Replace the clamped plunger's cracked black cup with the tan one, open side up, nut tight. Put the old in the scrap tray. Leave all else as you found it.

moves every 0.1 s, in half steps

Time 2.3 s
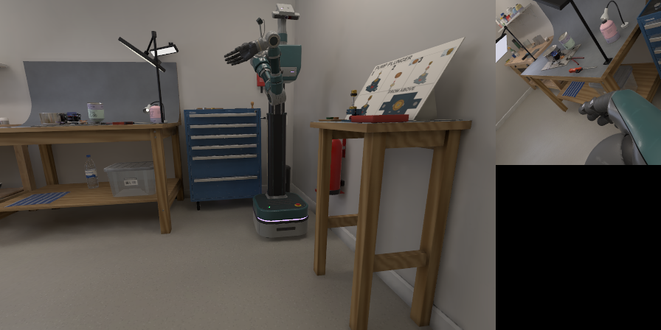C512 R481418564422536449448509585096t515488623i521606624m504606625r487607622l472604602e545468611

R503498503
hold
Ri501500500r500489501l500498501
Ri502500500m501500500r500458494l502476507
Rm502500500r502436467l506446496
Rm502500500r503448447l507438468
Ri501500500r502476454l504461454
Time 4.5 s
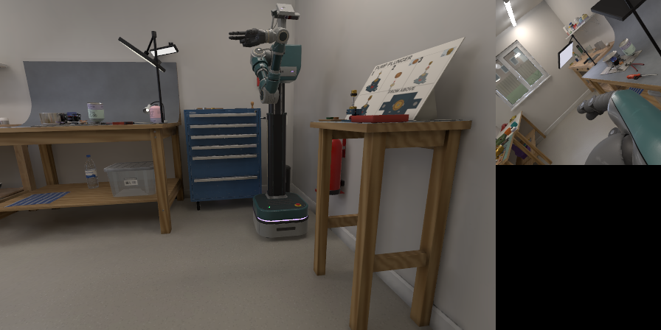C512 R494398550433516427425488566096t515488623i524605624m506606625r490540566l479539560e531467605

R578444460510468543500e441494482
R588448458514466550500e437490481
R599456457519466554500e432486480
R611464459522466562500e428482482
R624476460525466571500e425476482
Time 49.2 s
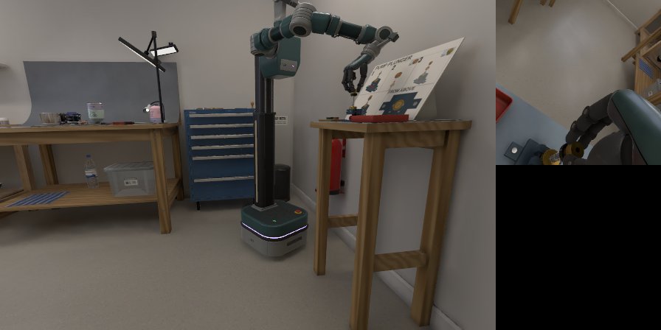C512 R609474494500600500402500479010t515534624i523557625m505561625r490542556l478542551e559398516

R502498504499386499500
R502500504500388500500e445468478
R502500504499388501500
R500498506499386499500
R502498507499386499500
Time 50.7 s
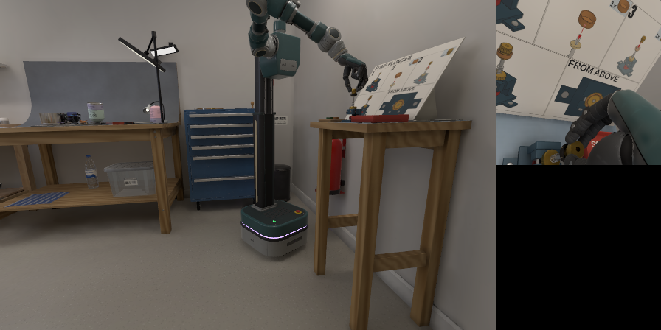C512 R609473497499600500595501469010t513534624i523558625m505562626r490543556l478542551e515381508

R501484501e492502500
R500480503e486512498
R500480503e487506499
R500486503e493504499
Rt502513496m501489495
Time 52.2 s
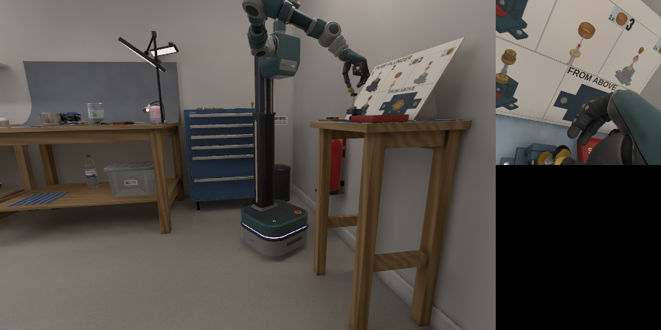C512 R609469496500600501596500472025t515527624i524567625m506567625r490541564l479539558e511384507

Rt500496500r500500502l500500502
Rt499500500
Rt500501500
Rt500501500
hold
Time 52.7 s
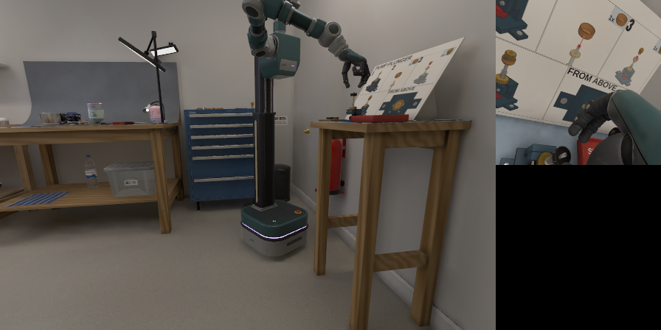C512 R609469496500600500596500472030t515524624i523570626m506569625r490541566l478539560e511385507

hold
hold
hold
hold
hold
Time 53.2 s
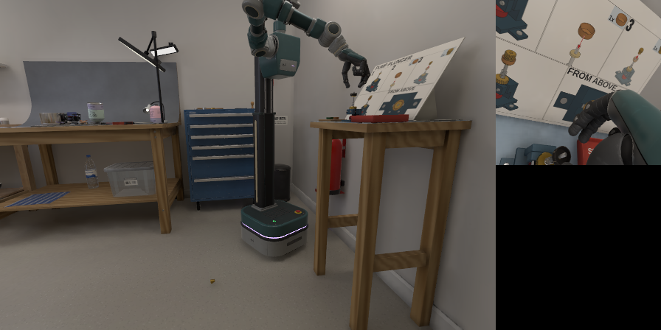C512 R609469496500600500596500472030t515524624i523570626m506569625r490541566l478539560e511385507

hold
hold
hold
hold
hold
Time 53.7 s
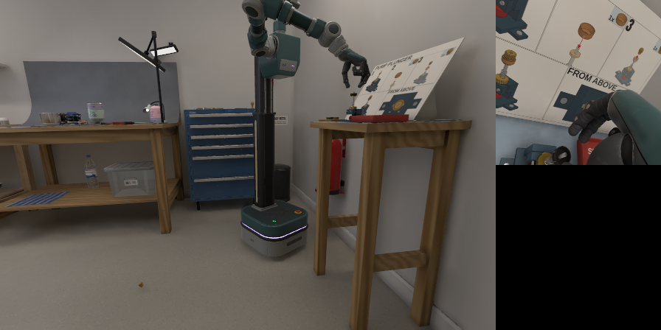C512 R609469496500600500596500472030t515524624i523570626m506569625r490541566l478539560e511385507

hold
hold
hold
hold
hold
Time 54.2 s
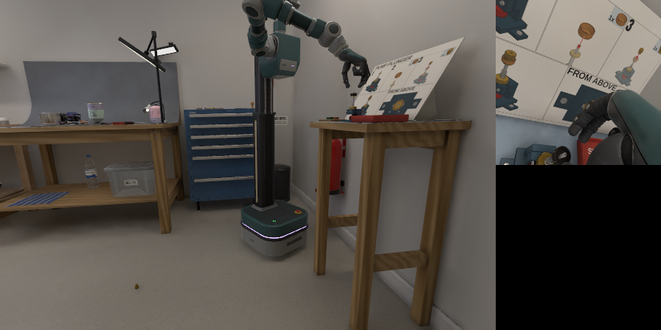C512 R609469496500600500596500472030t515524624i523570626m506569625r490541566l478539560e511385507

hold
Rt500498500i500502500m500503500
R500500506499502501500
Rt500498500m500502500
R500496503500502500500
R499482501500506500500
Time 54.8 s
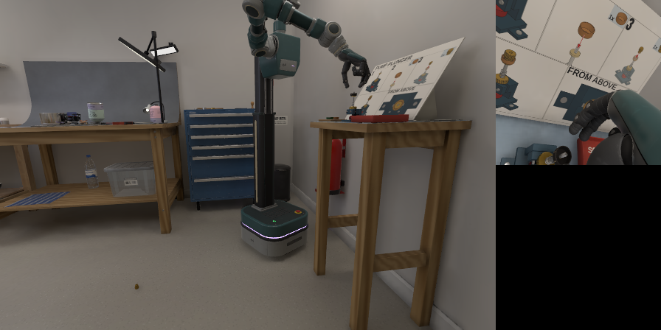C512 R609469496500600500596500471034t515522624i523572626m506572625r490541566l478539560e511385507

R500476500500512500500
R500506503500514500500
R501546501500514500500
R500562503500510500500
R501546501500508500500
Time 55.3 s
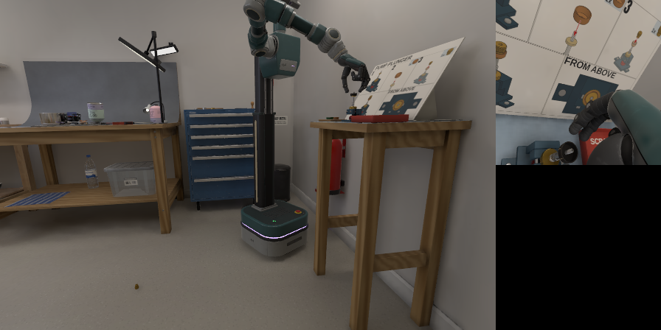C512 R609475496500600501592500461034t515522624i523572626m506572625r490541566l478539560e512388507

R500524503
hold
hold
hold
Rt500505500i500494500m500495500
R499500504
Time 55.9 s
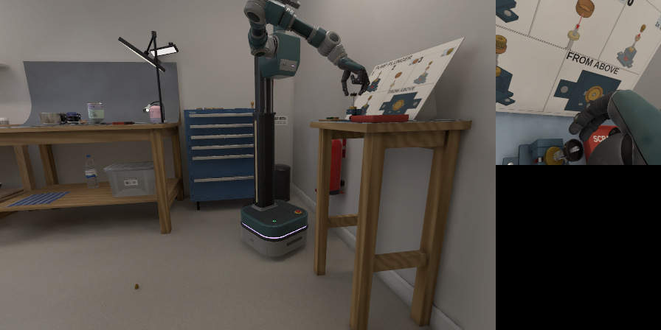C512 R609477496500600501592500460033t515523624i523571626m506571625r490541566l478539560e513390506

R499500504499502499500i500494500m500495500
Rt500504501i500493500m500495500
R500498503500502500500t500503500i500494500m500495500
R500498503t500504500i500493500m500494500
Rt500505499i500499499m500500499
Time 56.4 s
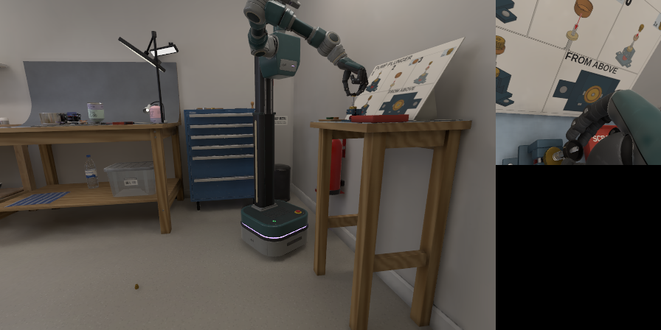C512 R609477496500600500591500459019t515529625i524562626m506564626r490541566l478539560e512390506

R499500504500502500500t500504499i500496499m500498499
R499496504t501508498i499494498m500496498r500500498l500500498
R499490504t501507498r500500497l501500497
R499480504m500495498
R499470504r500500497l501501497
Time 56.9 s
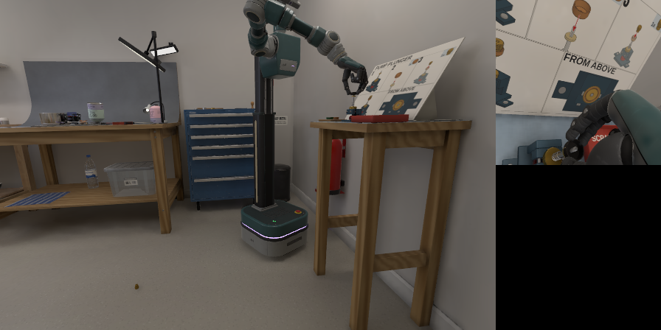C512 R609476496500600500591500458018t515530624i524562626m506564626r490541563l479539557e512389506

R499458504r500500497
R499452504l500500498e495468506
R502464504r500500497l500500498
hold
hold
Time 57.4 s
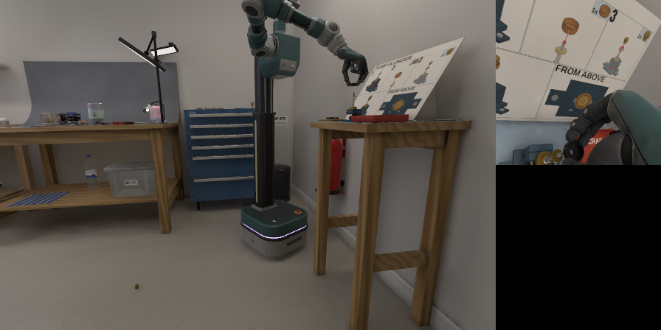C512 R608467496500600500591500458018t515529624i524561626m506564625r490541559l479540554e510384507

Rr500501498l500501499
hold
R500498497500502500500
R500496484500506500500
R504506466500512500500
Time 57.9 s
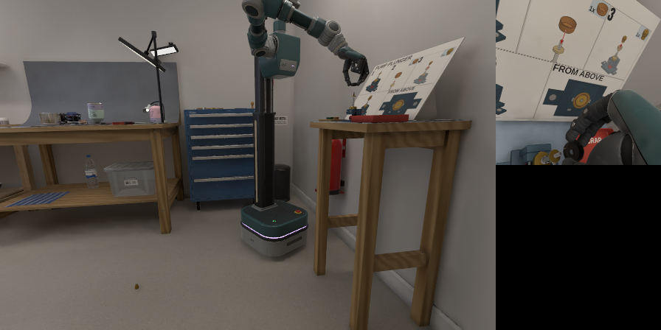C512 R608467495500600501590500456018t515529624i524561626m506564625r490541558l478541553e511384507

R507526444499516501500
R507544429499518501500
R509552420500518500500
R509554417499520499500
R508554416499520499500
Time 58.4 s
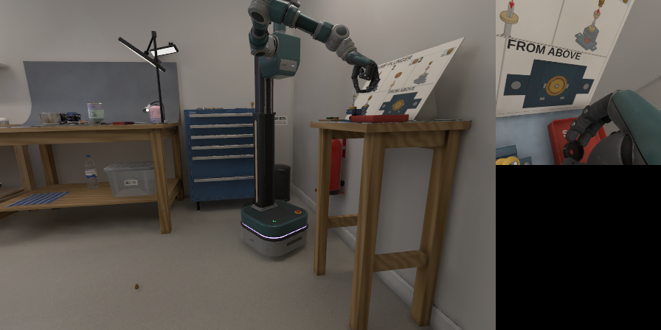C512 R610477477500600501582501443018t515529624i524561626m506564625r490541558l478541553e518391506

R506552417499520499500
R507552420499520499500
R506548433499516499500
R504546453499512501500
R503532473
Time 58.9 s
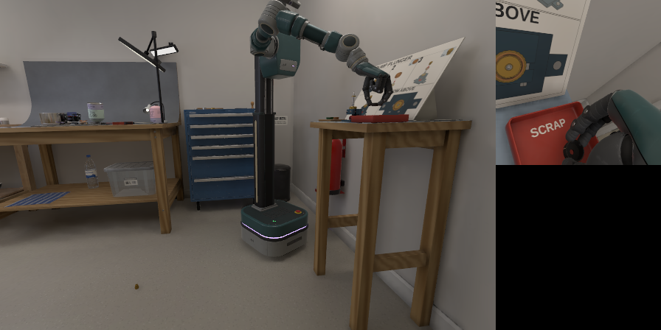C512 R612491458500600501573501432018t515529624i524561626m506563625r490541558l478541553e528402506

R502516491t502507498m500497499r500501499l500500499
hold
R500498506499500499500
hold
hold
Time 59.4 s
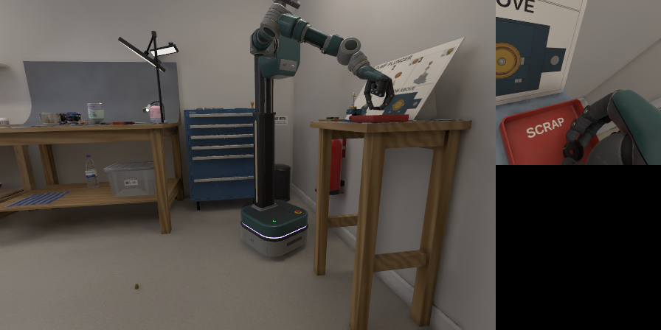C512 R612493457500600500573500431018t516529624i524561626m506563625r490542557l478541552e529404506

R500522503
R500544503
R499554504
R500540503
R499522504
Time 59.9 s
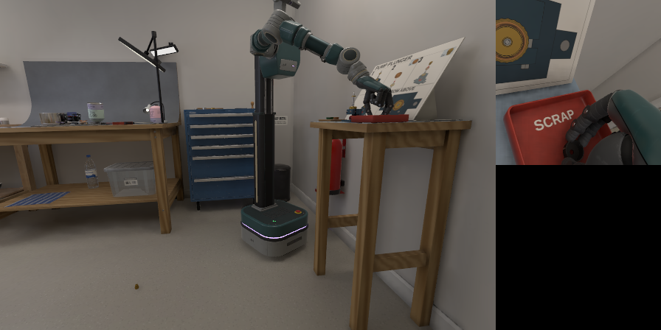C512 R612502456500600500573500431018t516529624i524561626m506563625r490542557l478541552e532410507

R500506506
Re507500501
hold
hold
hold
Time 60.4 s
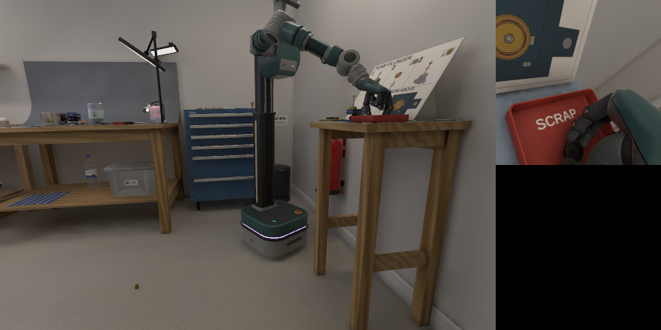C512 R612502456500600500573500431018t516529624i524561626m506563625r490542557l478541552e533410507

R499502504500502500500t501504499i500497499m500499500
Rt500501500i500500501m500499500
Rt500499500i500501500m500501500
R500498506t500498500i500502500m500502500
R499482504t500498500i500504500m500503500
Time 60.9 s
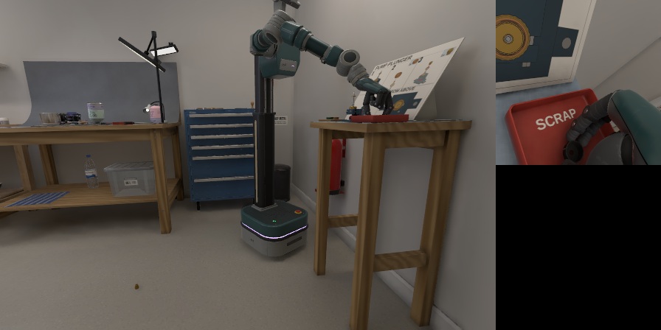C512 R612502457500600500572500431021t515527624i524562626m506565625r490542557l478541552e533410507

R499458504500496500500t500497500i500504500m500503500
R499424504500494500500t500494500i500510500m500506500r500498502l501499502
R499406510500490500500t500496500r500497504l501498503
R498394520500488500500m500504500r500499506l501499505
R495398536500488500500i500502499m500502500r500500505
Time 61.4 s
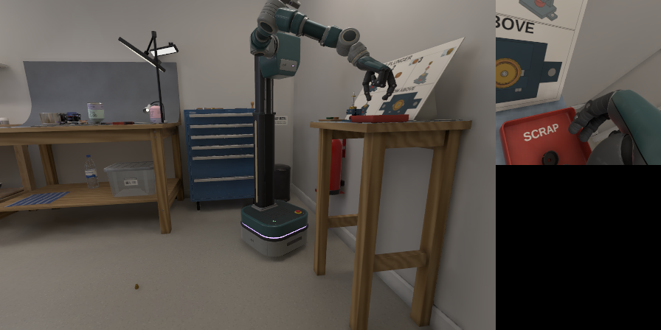C512 R612482458501600500577500436035t515522624i524572626m506571625r490540562l479539556e526400506

R492412560499486501500r500500503l500499503
R491434583499484501500r500500502l500500502e453446504
R488462601501484501500r500500502l500500502e461456505
R485484610501486501500e463470505
R484498614501488501500r500500502e465488503
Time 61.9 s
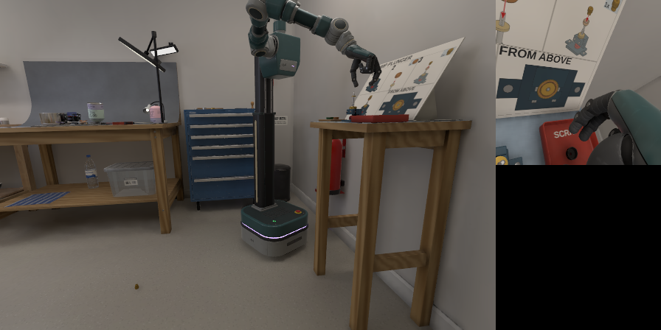C512 R609471480500600499584500446035t515522624i524572625m506572625r490540565l479539559e515387507

R485502613501488501500e469498502
R485502613501488501500e475502501
R485502613500488500500e477502501
R485506613500488500500
R487510611501488501500
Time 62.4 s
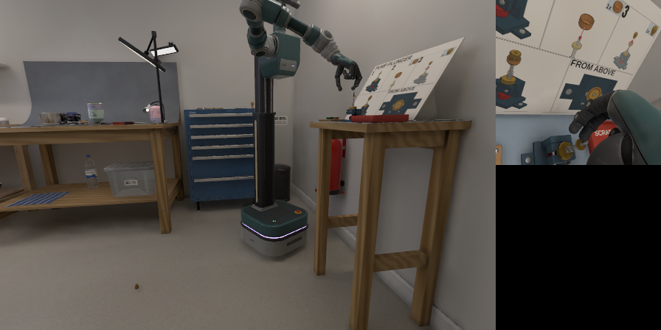C512 R605471508500600499589499455035t515522624i524572625m506572625r490540566l479539559e508387507

R486528606501486501500
R487550593500486500500
R490574571500488500500
R494586548501490501500
R497582527501492501500
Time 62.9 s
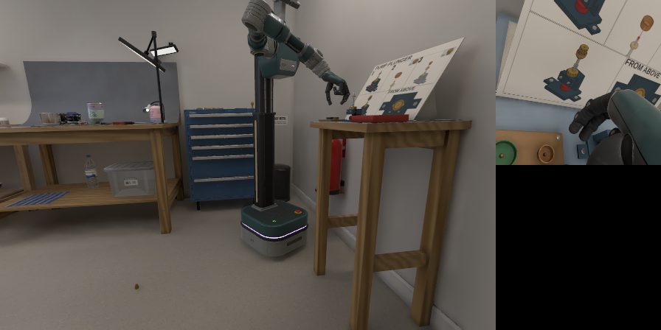C512 R602487526499600500593501464035t515522624i524572625m506572625r490540566l479539559e510398506

R499568513500494500500e500558500
R500538503e493542502
R499514501e490524502
Re494504500
hold
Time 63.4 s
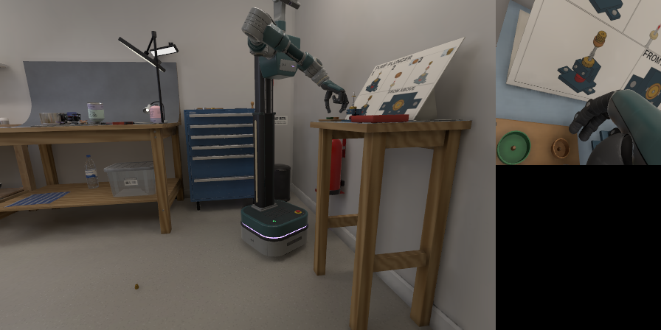C512 R602494526500600500594500466035t515522624i524572625m506572625r490540566l479539559e510407506

hold
R507514507
R512528508
R509536508
R504530504
